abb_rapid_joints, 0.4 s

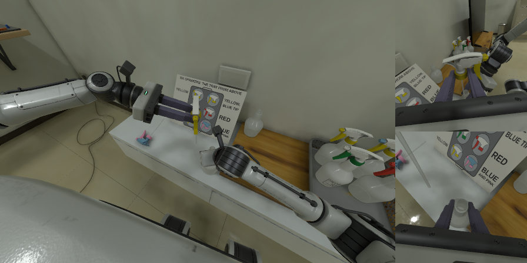R joints 44 13 -72 108 18 -83 52, 464 70 507, 54 29 -79, 47 -88 0, 37. L joints 60 78 -65 118 140 -39 -64, 440 134 725, 27 -90 -35, -96 -29 0, 32. Torso joints 32. Base. Camera 144 25 999, 63 21 -74, 32 -95 0
T_ROB_R: MoveAbsJ [44.2,12.9,-72.2,108.3,17.8,-82.6,51.6], vmax, fine, tool0;
T_ROB_R: g_MoveTo 36.9;
T_ROB_L: MoveAbsJ [59.9,77.8,-64.5,118.4,139.9,-38.8,-63.7], vmax, fine, tool0;
T_ROB_L: g_MoveTo 32.3;
Set_torso [31.7];
Set_base [0.0,0.0,0.0];

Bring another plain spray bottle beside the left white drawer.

T_ROB_R: MoveAbsJ [44.0,13.0,-72.3,108.3,17.6,-82.3,51.7], vmax, fine, tool0;
T_ROB_R: g_MoveTo 106.3;
T_ROB_L: g_MoveTo 0.0;
